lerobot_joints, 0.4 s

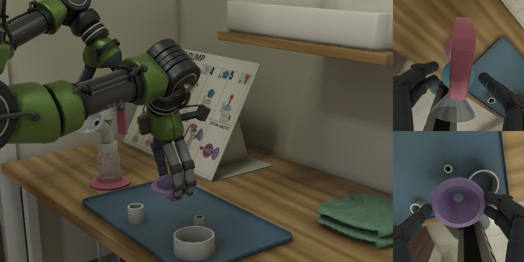R joints 8 -20 117 38 -78 105, 392 -201 927, 13 -3 -99, -46 -89 -3, 76, tips 0 -48 145, 12 46 146, -12 45 147. L joints -2 12 97 37 -91 117, 554 135 993, 0 0 -100, 32 -95 0, 60, tips 0 39 145, 12 -38 147, -12 -38 146. Torso joints 763. Base. Camera -460 -938 1334, 75 60 -27, 62 -79 -2
{"right_j1.pos": 8.4, "right_j2.pos": -20.0, "right_j3.pos": 117.4, "right_j4.pos": 37.9, "right_j5.pos": -77.5, "right_j6.pos": 104.8, "right_grip.pos": 60, "right_thumb_x.pos": 0.0, "right_thumb_y.pos": -47.5, "right_thumb_z.pos": 145.4, "right_index_x.pos": 11.5, "right_index_y.pos": 45.9, "right_index_z.pos": 146.3, "right_middle_x.pos": -11.5, "right_middle_y.pos": 45.3, "right_middle_z.pos": 146.7, "left_j1.pos": -2.3, "left_j2.pos": 11.6, "left_j3.pos": 96.6, "left_j4.pos": 37.1, "left_j5.pos": -91.1, "left_j6.pos": 117.3, "left_grip.pos": 47, "left_thumb_x.pos": 0.0, "left_thumb_y.pos": 39.3, "left_thumb_z.pos": 145.0, "left_index_x.pos": 11.5, "left_index_y.pos": -37.6, "left_index_z.pos": 146.8, "left_middle_x.pos": -11.5, "left_middle_y.pos": -37.7, "left_middle_z.pos": 146.4, "t1.pos": 763.4, "forward.pos": 0.0, "left.pos": 0.0, "turn_left.pos": 0.0}

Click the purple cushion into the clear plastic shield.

{"right_j1.pos": -16.8, "right_j2.pos": -23.7, "right_j3.pos": 122.2, "right_j4.pos": 35.7, "right_j5.pos": -60.0, "right_j6.pos": 97.9, "right_grip.pos": 48, "right_thumb_x.pos": 0.0, "right_thumb_y.pos": -31.2, "right_thumb_z.pos": 144.4, "right_index_x.pos": 11.5, "right_index_y.pos": 31.0, "right_index_z.pos": 145.3, "right_middle_x.pos": -11.5, "right_middle_y.pos": 31.6, "right_middle_z.pos": 145.8, "left_j1.pos": -2.3, "left_j2.pos": 11.2, "left_j3.pos": 95.5, "left_j4.pos": 37.0, "left_j5.pos": -89.8, "left_j6.pos": 116.2, "left_grip.pos": 35, "left_thumb_x.pos": 0.0, "left_thumb_y.pos": 31.0, "left_thumb_z.pos": 145.1, "left_index_x.pos": 11.5, "left_index_y.pos": -29.5, "left_index_z.pos": 146.8, "left_middle_x.pos": -11.5, "left_middle_y.pos": -29.6, "left_middle_z.pos": 146.5, "t1.pos": 763.5, "forward.pos": 0.0, "left.pos": 0.0, "turn_left.pos": 0.0}
